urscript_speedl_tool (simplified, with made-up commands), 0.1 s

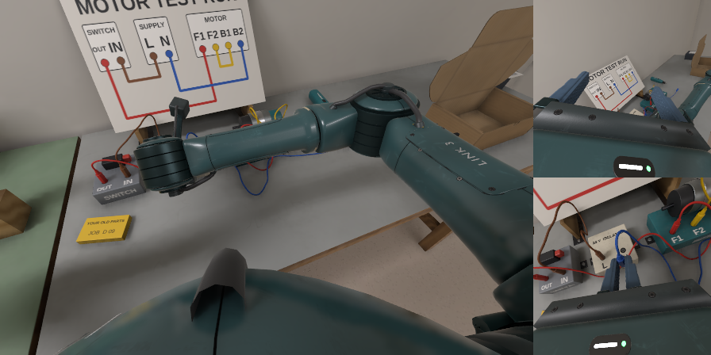R -167 345 364, -17 64 75, 97 0 22, 11. L -302 -15 205, 36 7 93, 83 43 -35, 110. Base. Head -9 49. Camera 444, 0 75 66, 100 0 0

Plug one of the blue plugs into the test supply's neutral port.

right: speedl(in_tool([0.003, 0.001, -0.004, -0.08, 0.01, 0.07]), a=5)
right: rq_move(255)
left: speedl(in_tool([0.000, 0.000, 0.000, 0.00, 0.00, 0.00]), a=5)
left: rq_move(0)
set_base([0.000, 0.000, 0.00])
set_head([0.00, 0.00])
